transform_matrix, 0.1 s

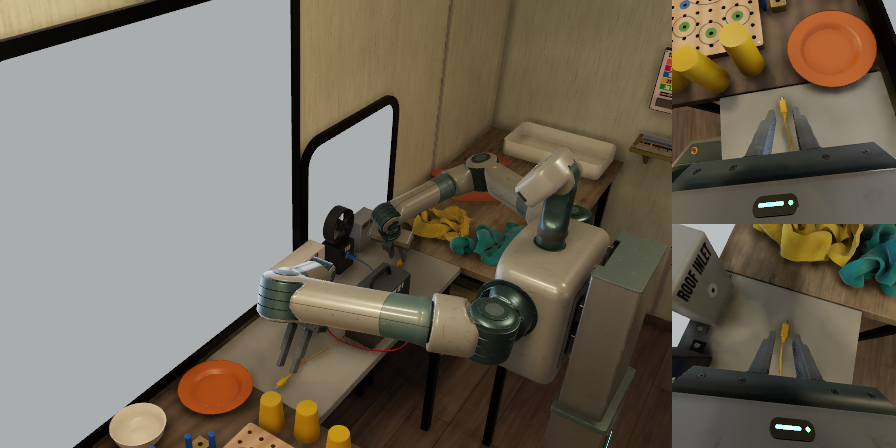R 609 -341 49, 8 -52 -85, -99 -16 0, 32. L 579 267 48, 0 52 -86, 100 0 0, 32. Base. Camera -282 1315 1336, 48 -70 -53, -81 -58 3
right matrix: 0.136 -0.987 0.084 0.609 -0.840 -0.160 -0.519 -0.341 0.525 0.000 -0.851 0.049; gripper: 0.032
left matrix: 0.001 1.000 0.001 0.579 0.857 -0.002 0.515 0.267 0.515 0.000 -0.857 0.048; gripper: 0.032
base: 0.000 0.000 0.000

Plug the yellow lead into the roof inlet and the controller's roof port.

right matrix: 0.119 -0.990 0.080 0.611 -0.840 -0.143 -0.524 -0.352 0.530 -0.005 -0.848 0.042
left matrix: -0.013 1.000 -0.009 0.579 0.857 0.016 0.516 0.276 0.516 -0.001 -0.857 0.043
